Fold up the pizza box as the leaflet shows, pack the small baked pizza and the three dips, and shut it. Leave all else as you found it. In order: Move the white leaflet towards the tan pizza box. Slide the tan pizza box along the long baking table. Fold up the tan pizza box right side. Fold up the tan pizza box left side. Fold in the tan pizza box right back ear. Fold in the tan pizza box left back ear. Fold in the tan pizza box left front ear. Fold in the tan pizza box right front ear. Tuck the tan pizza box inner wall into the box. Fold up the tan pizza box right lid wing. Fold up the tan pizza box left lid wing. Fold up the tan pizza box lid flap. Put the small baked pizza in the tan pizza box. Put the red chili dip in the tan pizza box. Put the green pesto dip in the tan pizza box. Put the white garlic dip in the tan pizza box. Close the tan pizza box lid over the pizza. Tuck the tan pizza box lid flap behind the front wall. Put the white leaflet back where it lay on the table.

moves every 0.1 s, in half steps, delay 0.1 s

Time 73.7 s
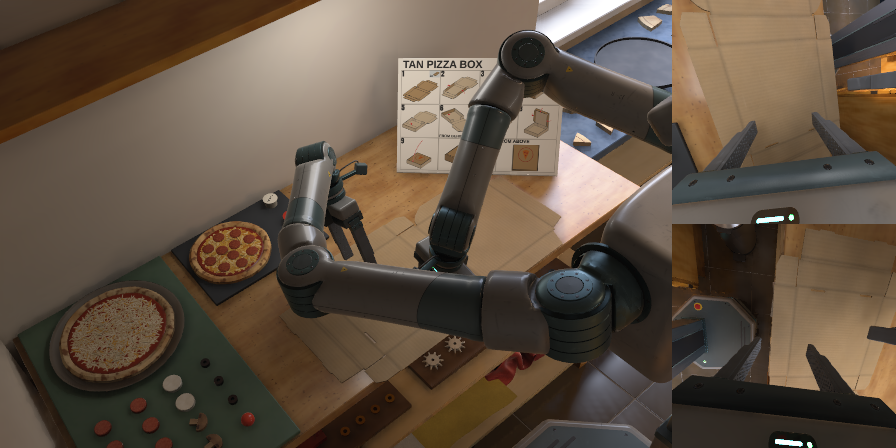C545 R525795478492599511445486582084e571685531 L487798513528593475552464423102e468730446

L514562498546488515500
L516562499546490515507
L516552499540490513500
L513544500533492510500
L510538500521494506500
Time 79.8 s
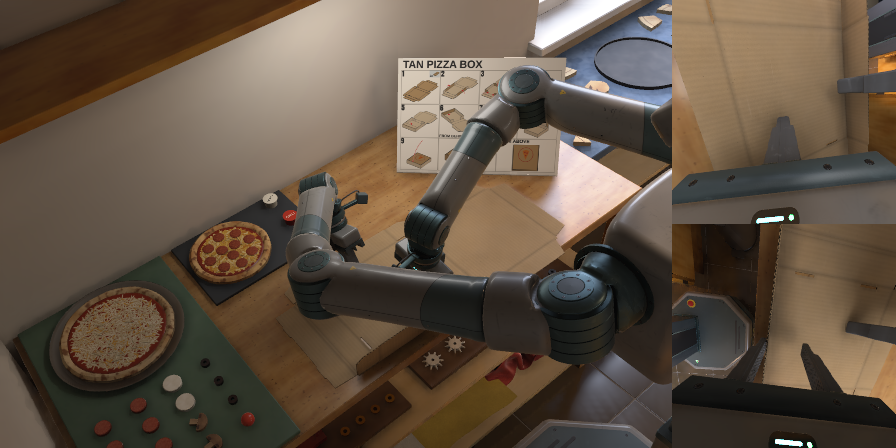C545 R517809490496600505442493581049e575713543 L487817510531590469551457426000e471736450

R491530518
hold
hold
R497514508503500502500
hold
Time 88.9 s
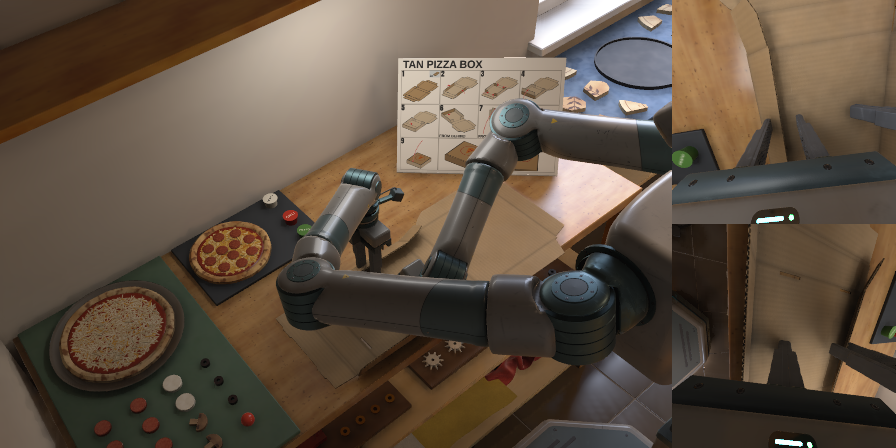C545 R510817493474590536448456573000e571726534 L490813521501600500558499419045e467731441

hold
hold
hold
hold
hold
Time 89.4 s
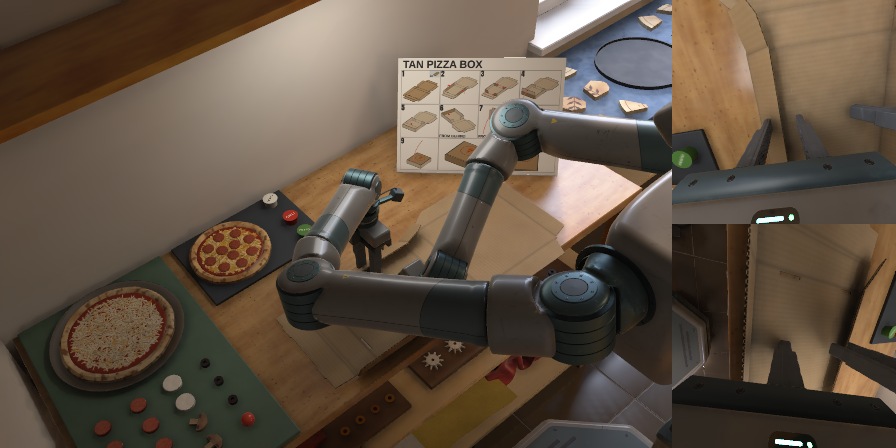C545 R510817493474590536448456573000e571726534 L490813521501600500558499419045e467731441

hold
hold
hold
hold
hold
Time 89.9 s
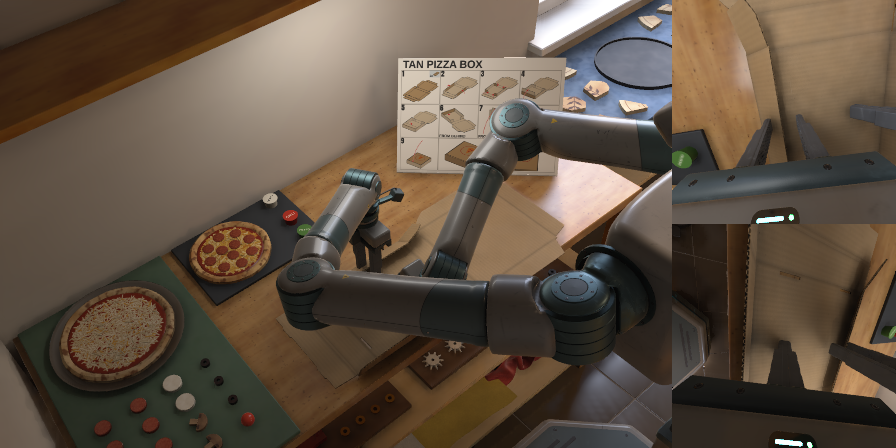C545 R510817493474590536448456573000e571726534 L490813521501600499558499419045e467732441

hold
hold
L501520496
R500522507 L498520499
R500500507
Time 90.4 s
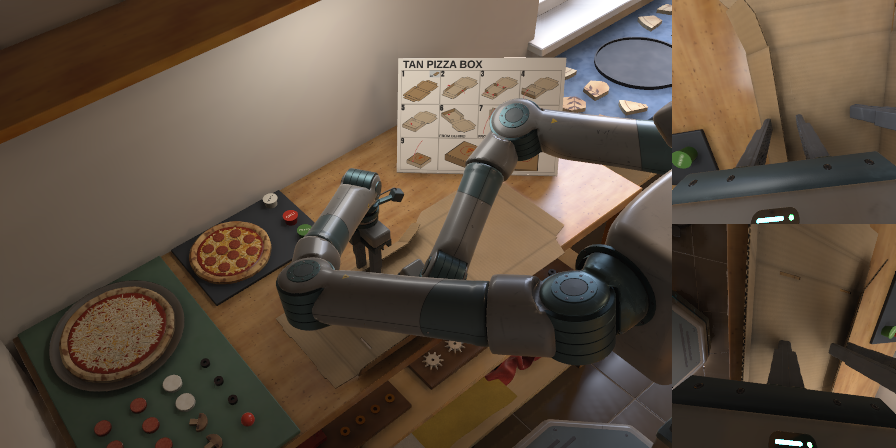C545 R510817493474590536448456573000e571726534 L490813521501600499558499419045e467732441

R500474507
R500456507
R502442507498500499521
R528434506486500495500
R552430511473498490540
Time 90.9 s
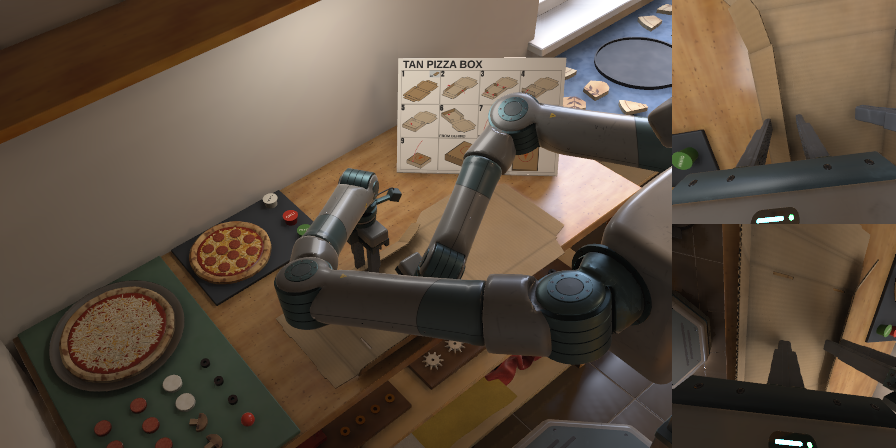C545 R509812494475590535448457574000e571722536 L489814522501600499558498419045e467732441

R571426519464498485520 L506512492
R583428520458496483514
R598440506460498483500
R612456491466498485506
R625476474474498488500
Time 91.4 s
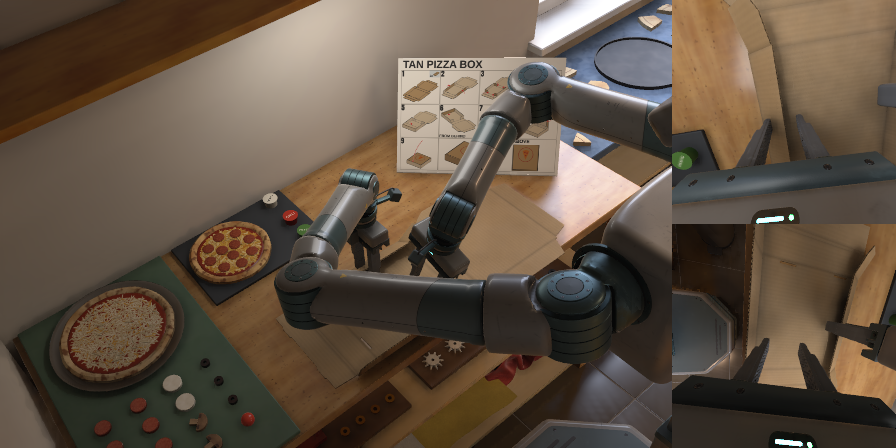C545 R522799497483597514444478580054e584716553 L489814522501600499558499419045e467732441

R632492464480498490507
R635502457484498491500
R638508454486500489505
R635518454487500490500e540526527
R624532458489500492500
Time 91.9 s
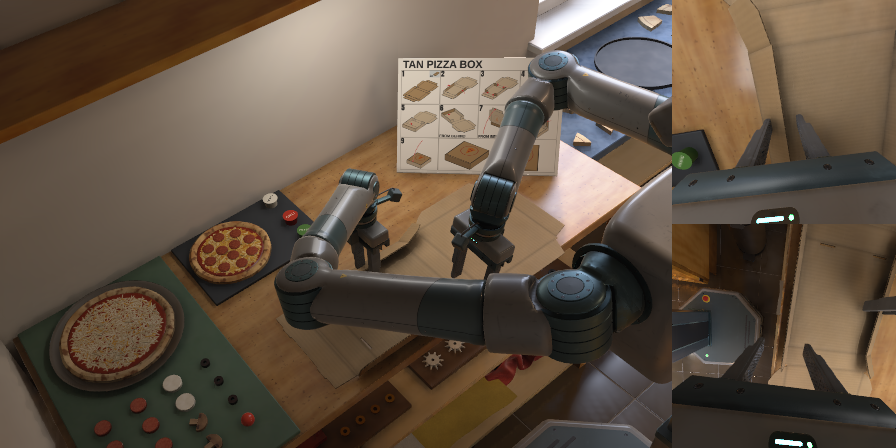C545 R546796491489599500442493581072e595718563 L489814522501600499558499419045e467732441

R590564470492500494500
R551592486
R516586512
R494560538
R481532558
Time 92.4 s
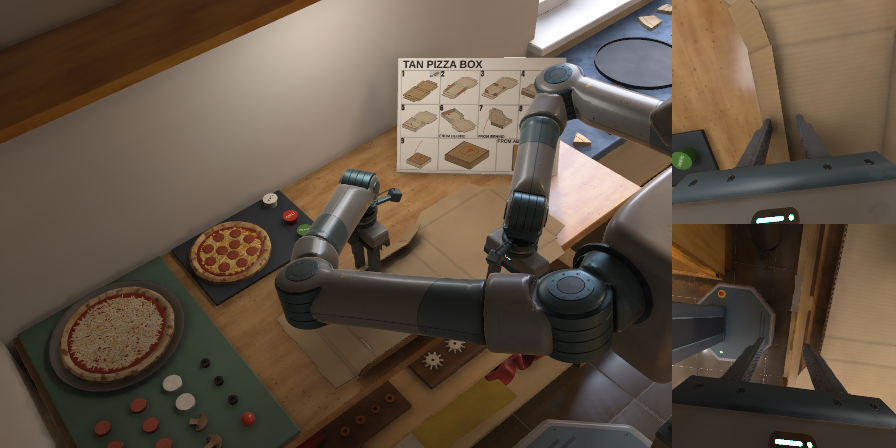C545 R562809486492600495442500581072e601729566 L489814521501600499558499419045e467731441

R473516565
R463508562
R450504553
R440502537e493486500
R433500519500500500500
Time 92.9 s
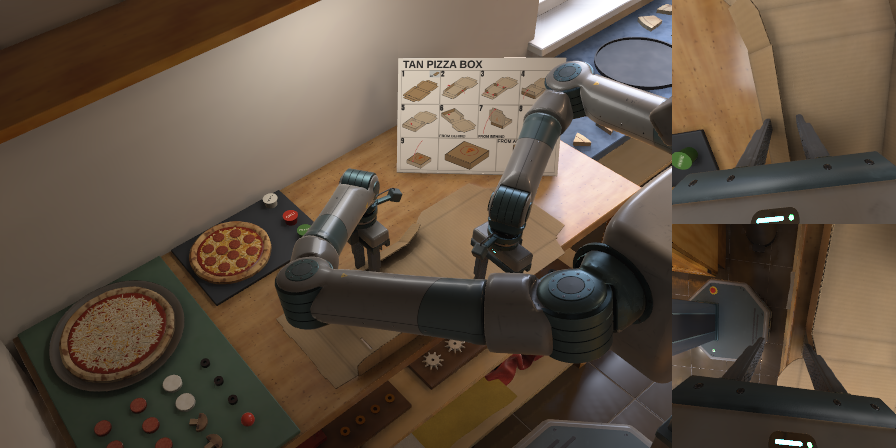C545 R556813497493600495442500581072e607729570 L489814521501600499558499419045e467731441

R430498497
R432498481500500500488
R438498476
R447498477499500502471
R458498483500500503500
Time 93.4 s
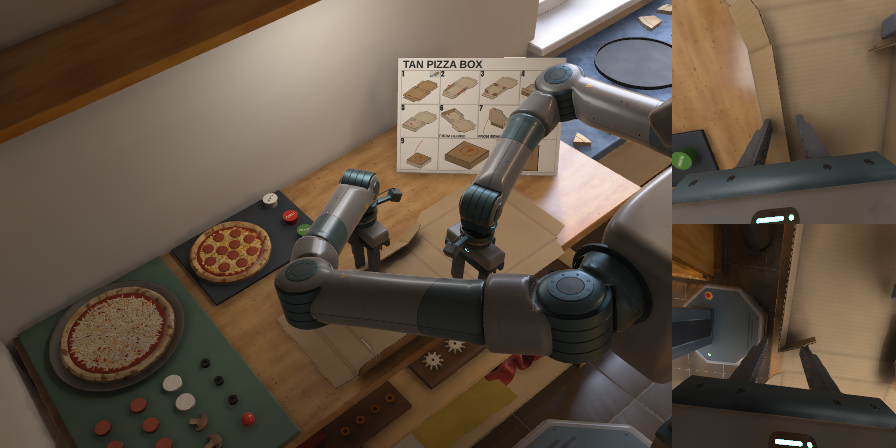C545 R543813498494600495442501581060e600728565 L489814521501600499558499419045e467732441

R469500484500500503469
R484500488
hold
hold
hold
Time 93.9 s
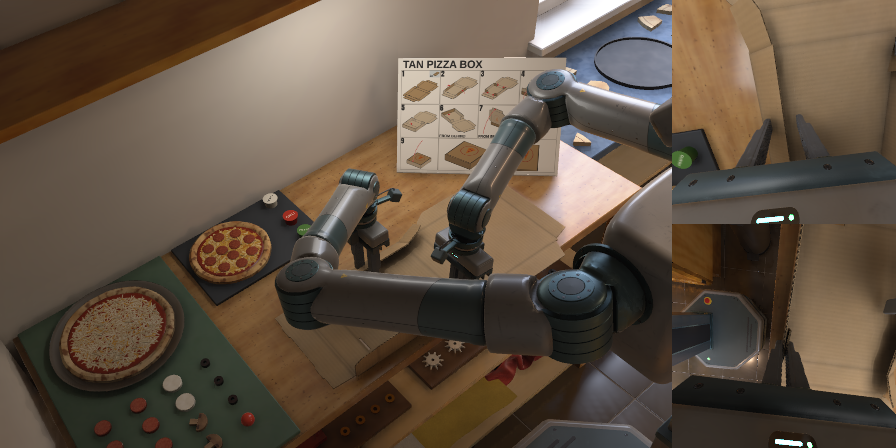C545 R538813495493600494442501582007e596729562 L489814521501600499559499419045e467732441

hold
R497500498500498503529
hold
hold
hold
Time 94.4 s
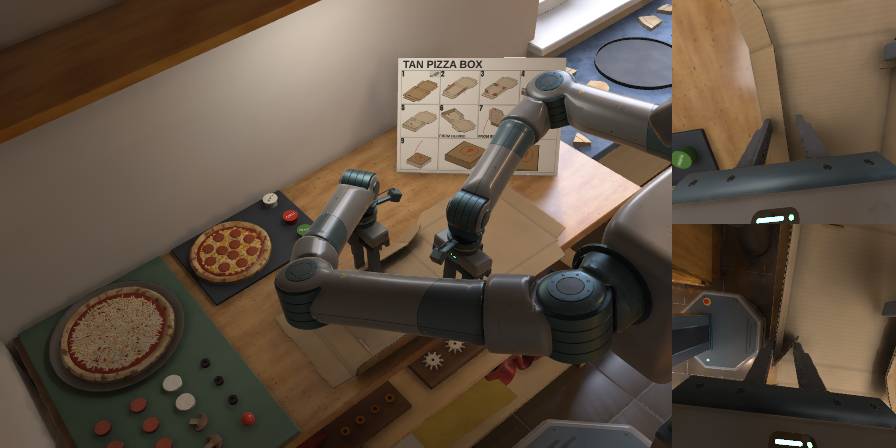C545 R537813494493600494442500582036e595729562 L489814521501600499559499419045e467732441

R506498502500500500536
R523494510
R541488519
R552470527
R554450531
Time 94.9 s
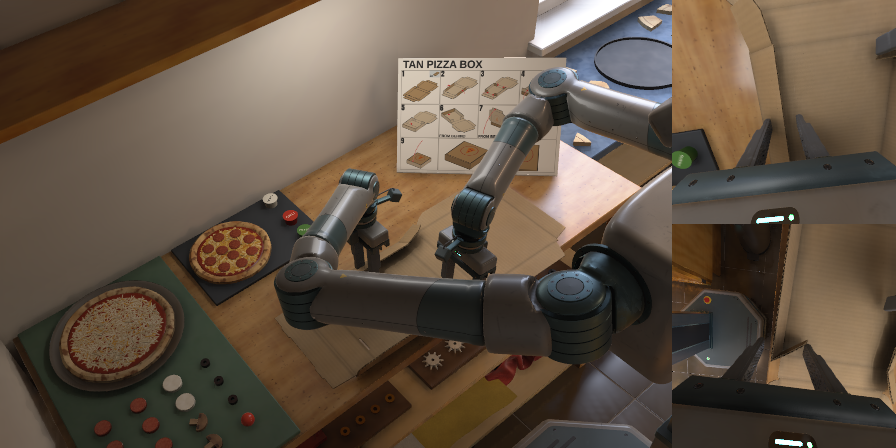C545 R540812496493600495442500582072e597728563 L489814521501600499559499419045e467732441

R544428525e536444532
R532418517
R520436507
hold
hold
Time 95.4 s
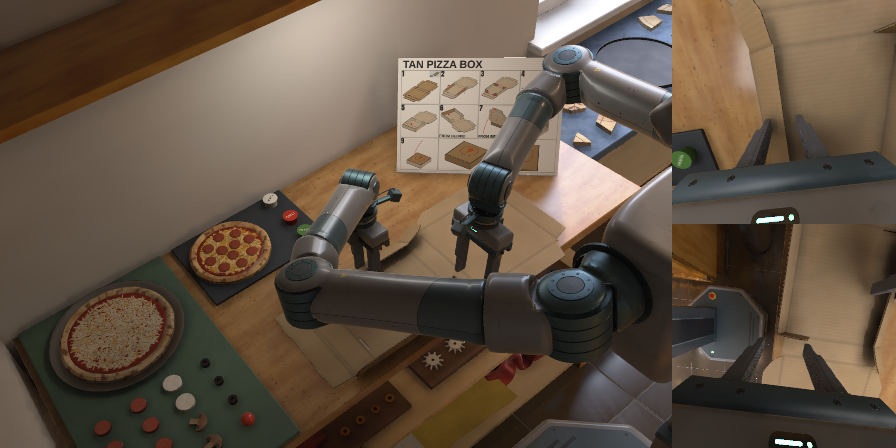C545 R547800500492600495442500582072e604719569 L489814521501600499559499419045e467731441

hold
hold
R503498500
R501498506500500500513
R493498540498500503500
R483502580495500506512
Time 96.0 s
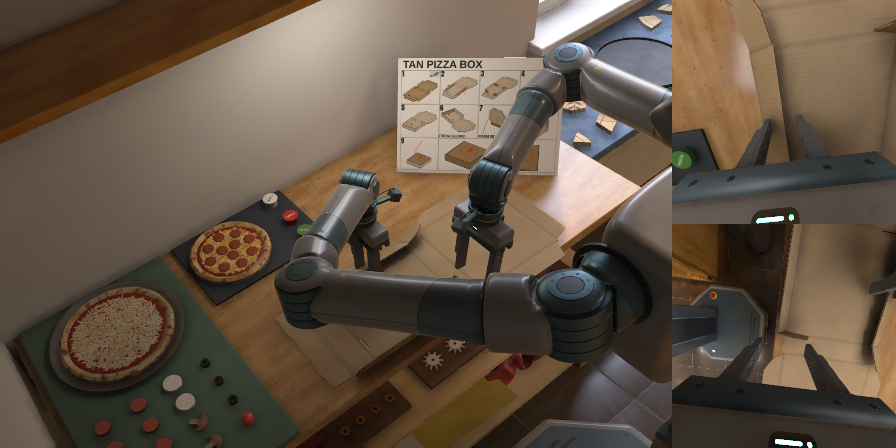C545 R547799500493600495442500581085e604718569 L489814521501600499559499419045e467731441

R477506610493502510500
R473514622492502511503
R473536615493502512500
R474560601494500511500
R480572580496500509500
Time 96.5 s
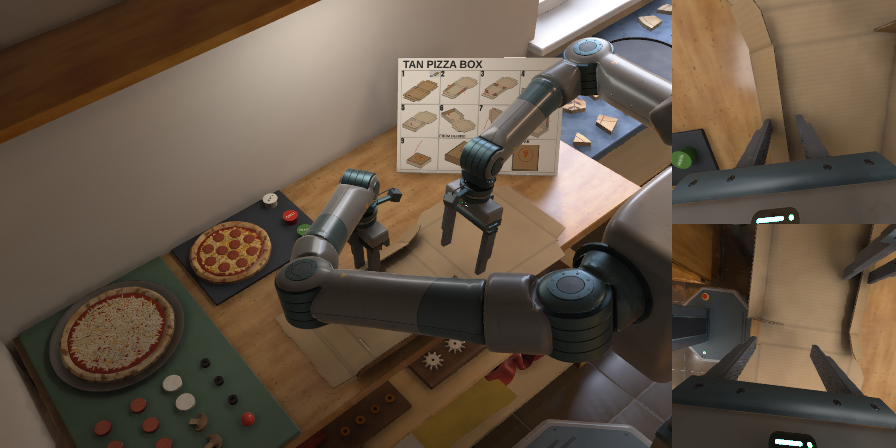C545 R543801519487599490443501582100e617720576 L489814521501600499559499419045e467731441

R485572559497500508500
R491562536e517538500
R497556518e505532496
R498546506
R500536503 L506508495
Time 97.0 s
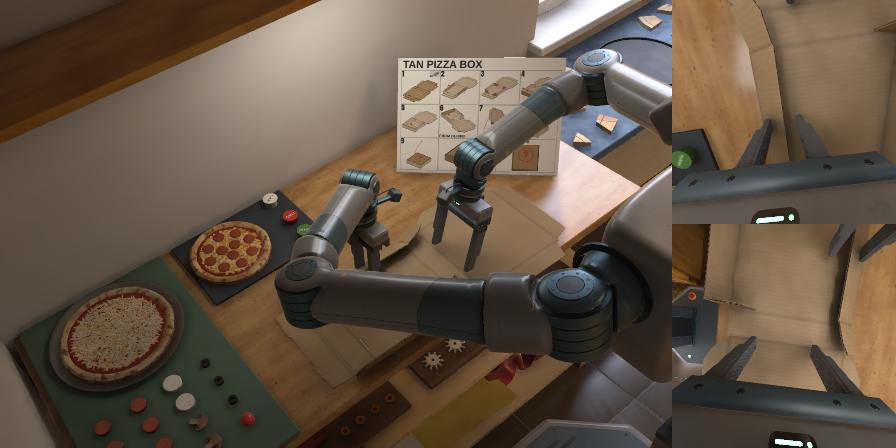C545 R539814530483598487442501582100e624729578 L489814521501600499559499419045e467731441

R500522500 L506486495
L506462495
L506444495e495468504
L503438492498500496523
L496452472507500488500
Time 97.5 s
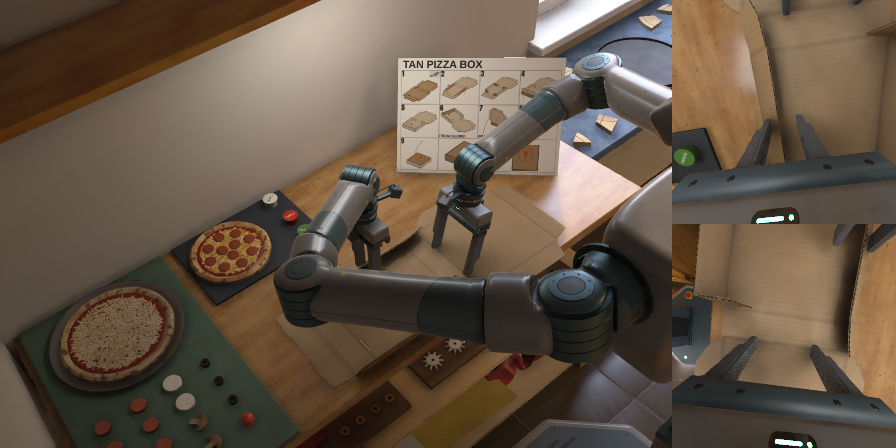C545 R539817530483598488442500582100e624730577 L490810521501600498558498419045e466729441

R503510500 L489466449518500476536
R503486500 L483478427525500466500
R501460498 L483486417530500463522
R501438498 L491504413531500463500
R502424504502500501482 L503524412527500468505
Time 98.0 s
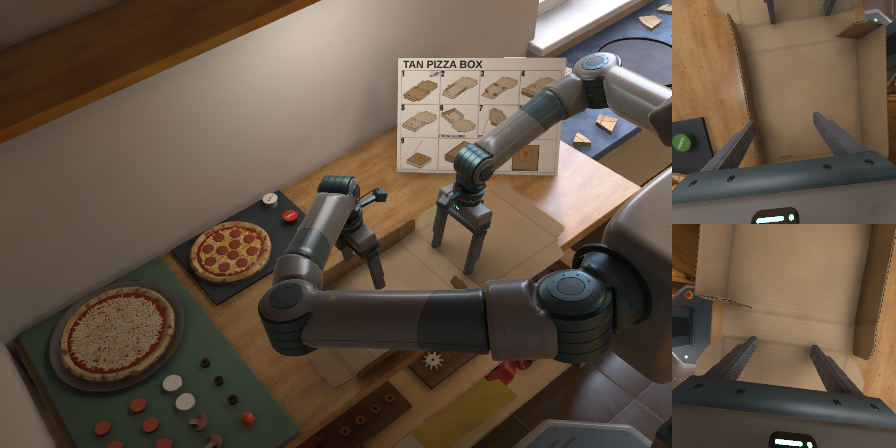C545 R539816530483598488442500582100e624730578 L487804511516598509558498418115e461728422

R496420529508502503500 L515542426520500477500
R484418558515502504477 L521554448
R463426582519502504500e490436503 L522558471
R445440593520502503500 L514558488
R426460595519502502500 L506550495
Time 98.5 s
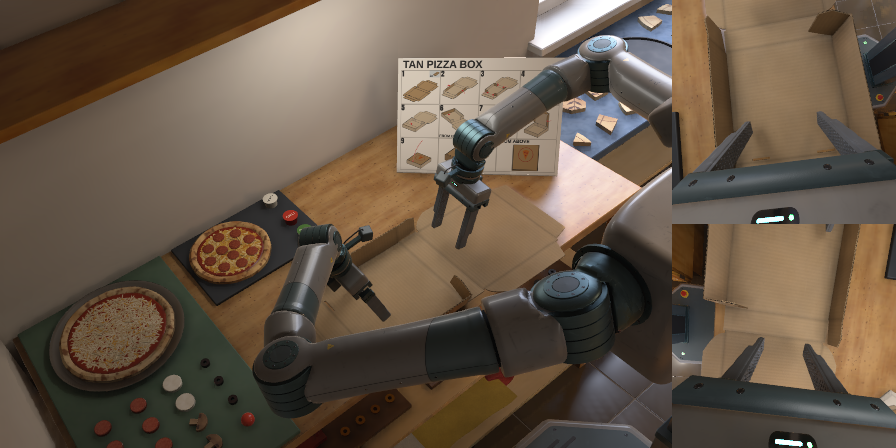C545 R537800537481598494443494582072e624720579 L489811499530593522558500418120e461733401

R414478591517502500500 L502540497
R407488587516502502500 L502526497
R402496587514502501500
R399500587514502501500
R401502585514502501500
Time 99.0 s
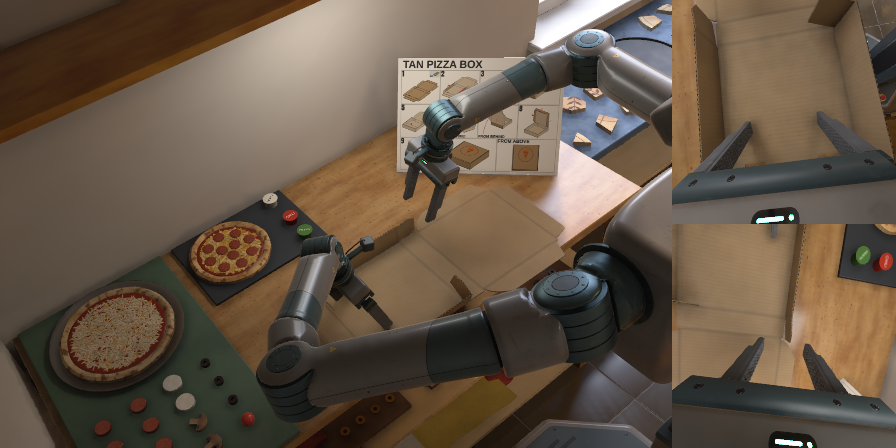C545 R520795555480598505444485582072e614715575 L490816498531593522558500418120e462735401

R412500574513502502500
R430500560510500503500
R456498539
R476500522
hold
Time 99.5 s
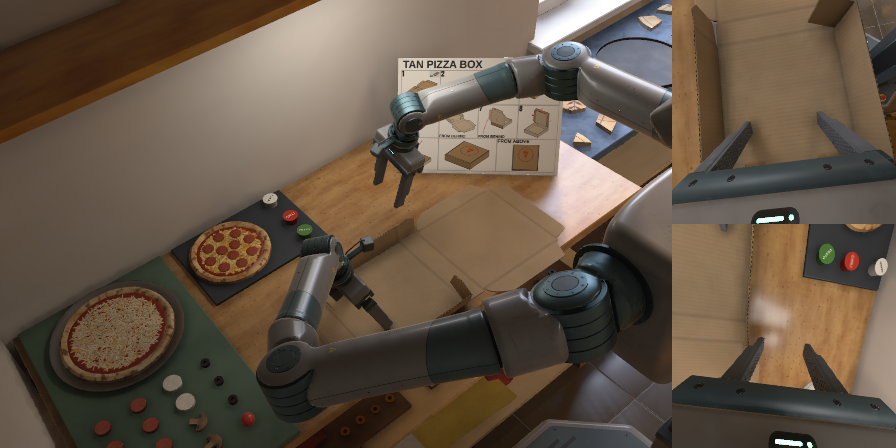C545 R504796569481597512445479581072e601716567 L490816498531592522558500418120e462735401

hold
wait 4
R500498500
hold
R500500500
R500500500
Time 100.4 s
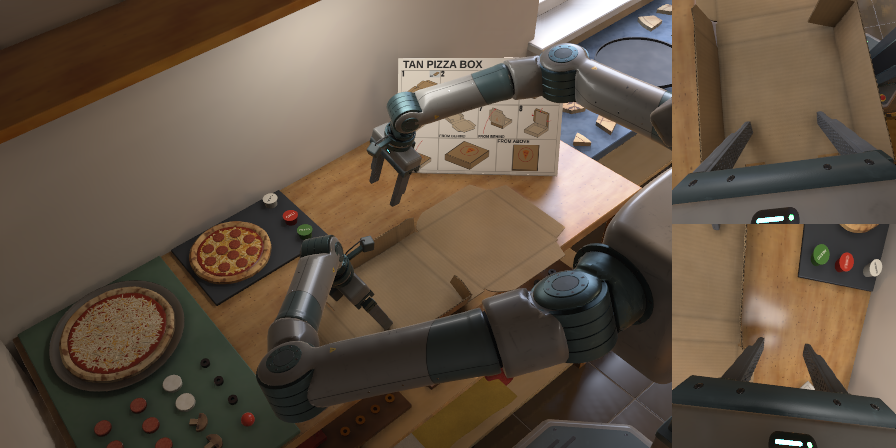C545 R502796570480597513445478580072e600716567 L490816498531592522558500418120e462735401

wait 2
R500524500
R498550499
R500574497
R504580498
R518564486
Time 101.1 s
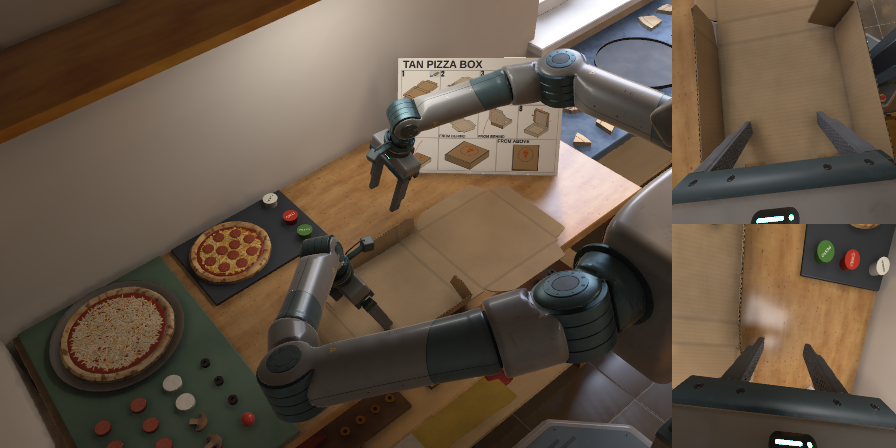C545 R502802570480597512445478580072e599720566 L490816498531592522558500418120e462735401

R536544472498500499500
R548526459495500496500
R552518451490498493500
R546514439482498487500
R535512431478498483500
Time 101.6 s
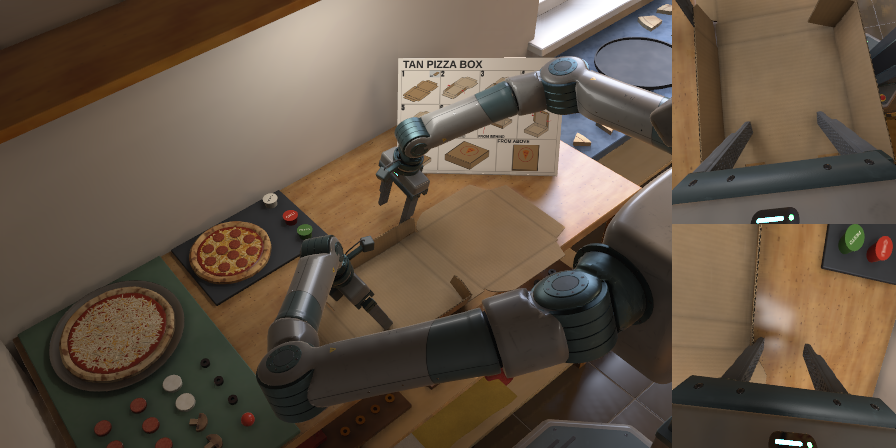C545 R508811564481598511444480581072e602725568 L490816498531592522558500418120e462735401

R515512426476498482500
R493510422475498484500
R472508421
R452506424486500495489
R453502442
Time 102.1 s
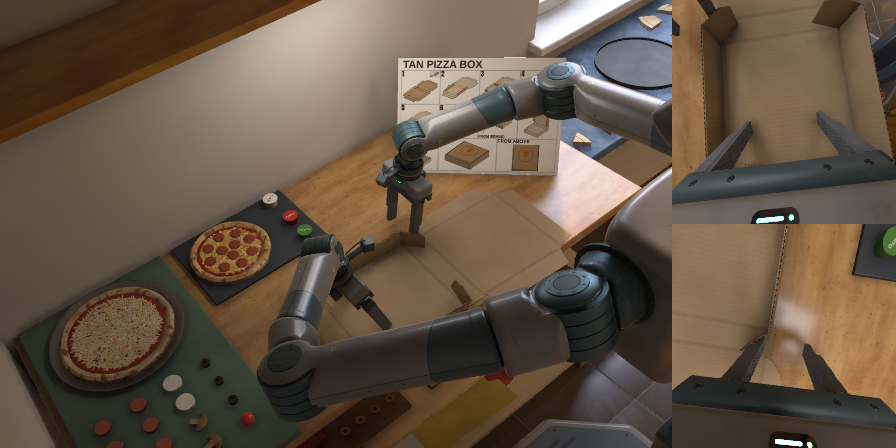C545 R511813552492600497442498581072e599727564 L490816497530593521557500418120e462735400

R461498455498502499469
R471498466
R475498476499500502469
R483500490
hold
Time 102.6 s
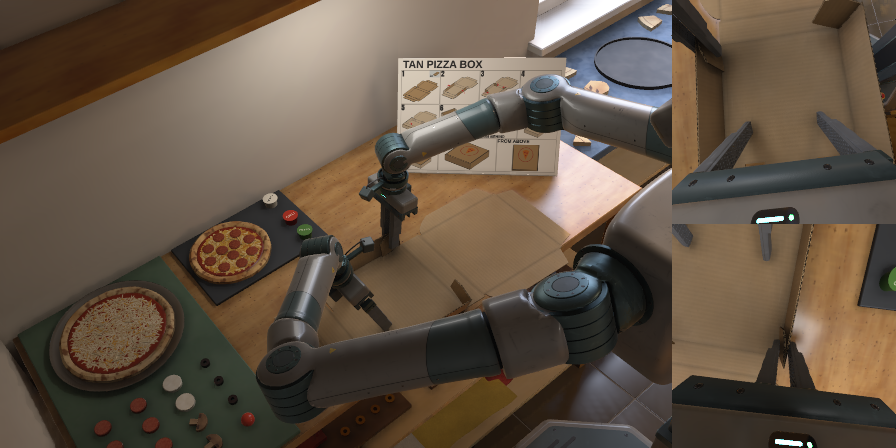C545 R504813542494600494442501582007e590728558 L489816498531593522557500418119e462735401

hold
hold
hold
R494500501502502501529
hold
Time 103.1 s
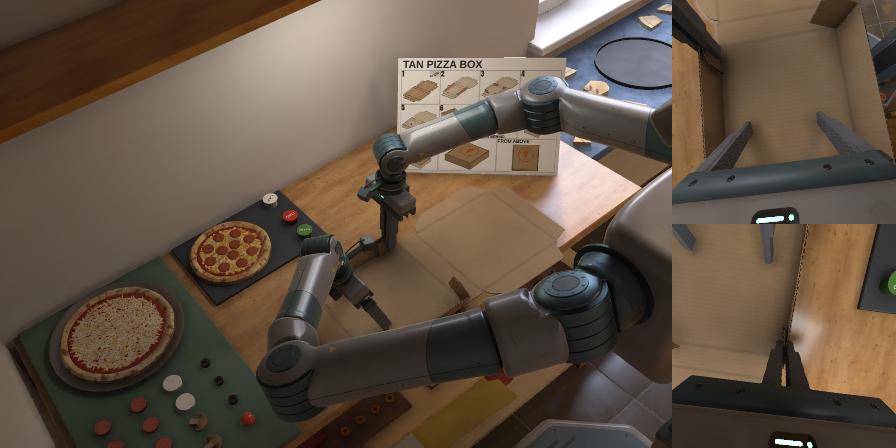C545 R503813542494600494442501581007e590729557 L489816498530593522558500418120e462735401

hold
L508520499
R505496504500500503536
R517494518
R532488531
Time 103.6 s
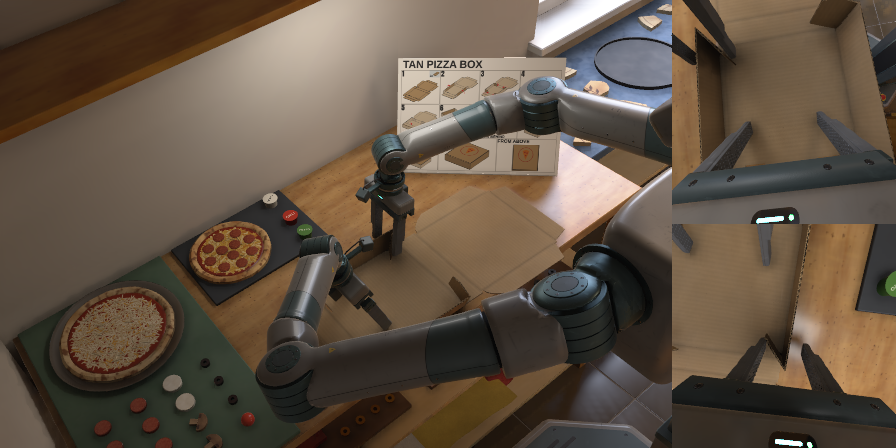C545 R502813542493600495442500582072e589728556 L489816498531593522558500418120e462735401

R544470541
R548450539
R539428532
R530418517498500499510e525446526
R528432473496500502500
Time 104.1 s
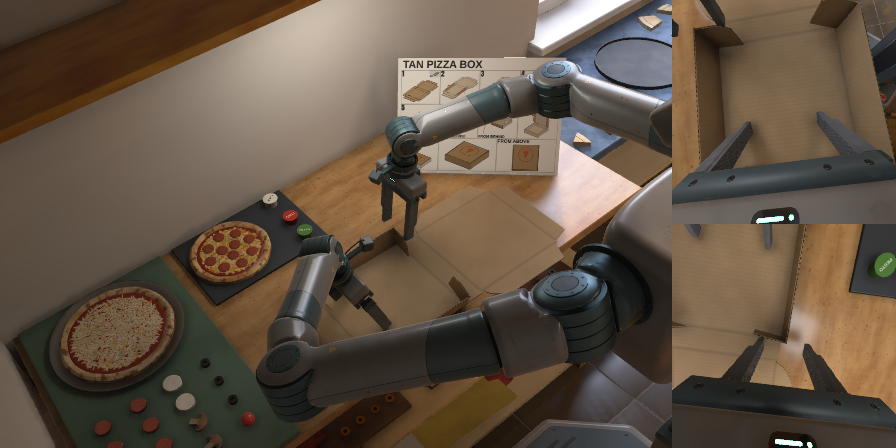C545 R509805549492600495442500582072e597724564 L489816498530593522558500418120e462735401

R534454428491500506517
R542474391487500510500
R545482377486500512509
R545486371485500514500
R543490367483500512508
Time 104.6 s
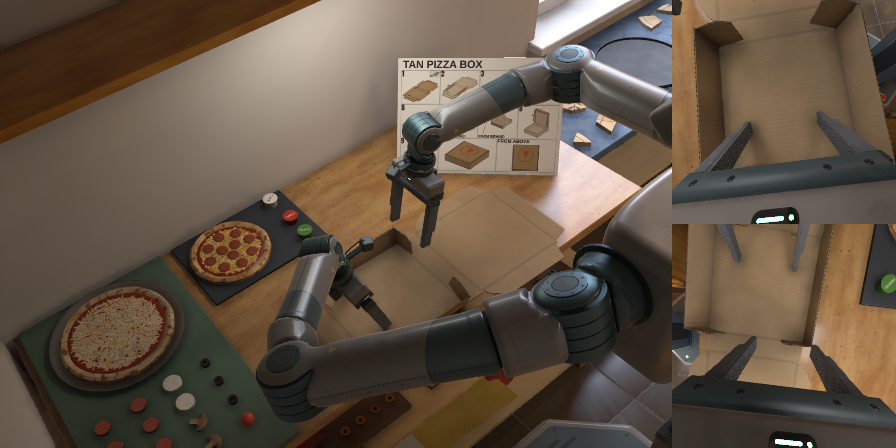C545 R516797534487598489442501582099e604719569 L489816498530593522558500418120e462735401

R537496365483500512500
R531504363482498511507
R526510362482498511500
R522516364483498510506
R521530373483500510500
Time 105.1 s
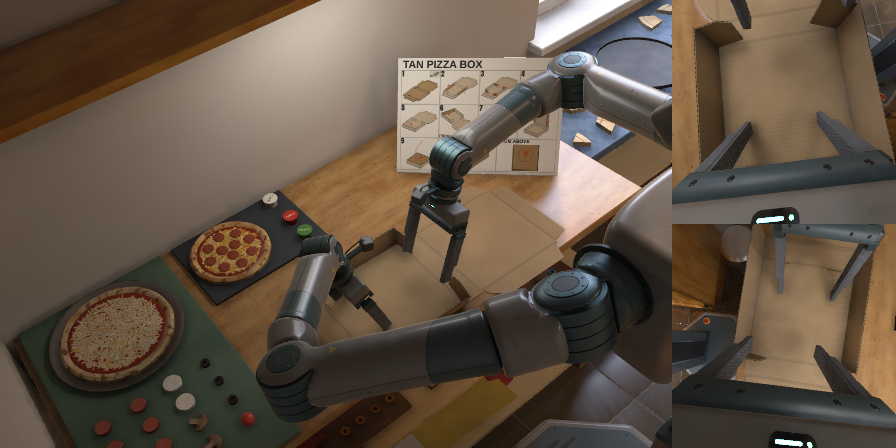C545 R523797507478595479442505581120e607723570 L489816498530593522558500418120e462735401

R517544388486500509500e486558479
R513558422e492554484
R508566456
R506566482
R504564495497500500500 L508516499
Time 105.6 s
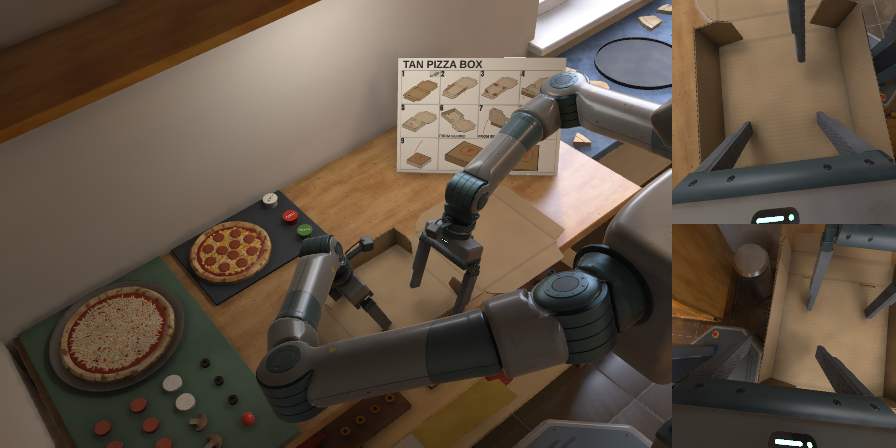C545 R525807490474593472441508581120e604733567 L489816498530593522558500418120e462735401

R503556500 L508496499
R500548503 L508474499
R498534506 L508458499e496478499
R496520509500500500487 L500442500499502502482
R494520515 L468430496493500510500
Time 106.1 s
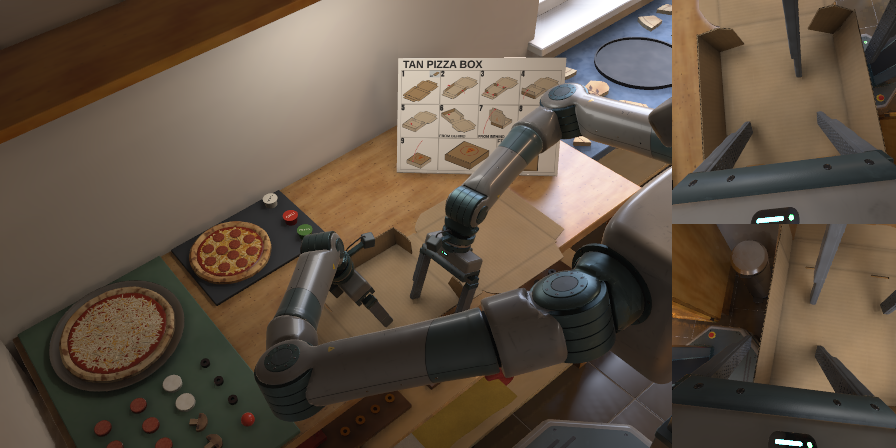C545 R525815490473592472441508581119e605740565 L490813498531593522558500418118e462734401

R490518517498500496478 L433422499488500519486
R490518517 L403420509486498525500
R492518514497500498488 L389428524488498529494
R495518514 L382448547494498528500
L382468567501498526496
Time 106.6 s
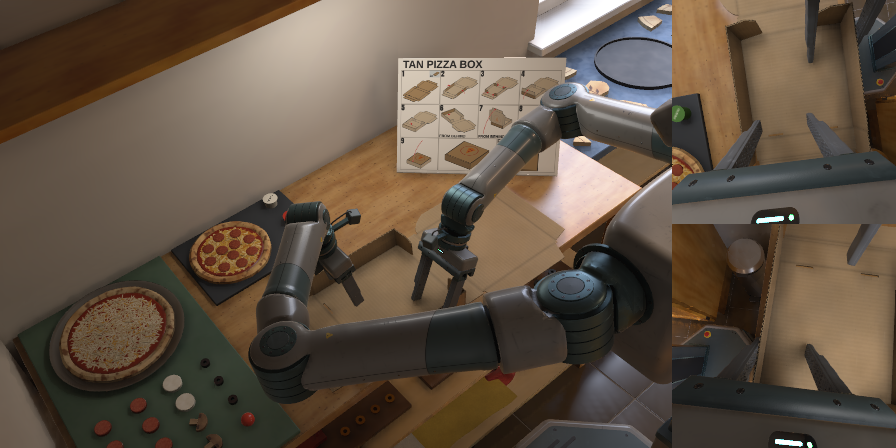C545 R523816493472592473441506581079e605740565 L475799499518597515558502419083e460726404

L383484579505498524500
L384492588508498523495e504492571
L383496592510498523500e507496578
L387496590510498523500e509496574
L400496580510498520500
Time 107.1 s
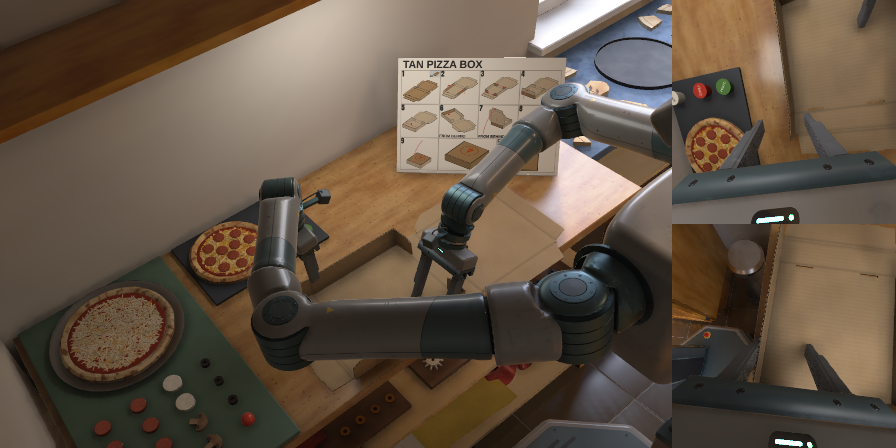C545 R522816493472592473441506581079e605740566 L452796515503598519558513420074e460724417

L419498564510498517500
L447498543506498512500
L472500524504498508497
hold
hold
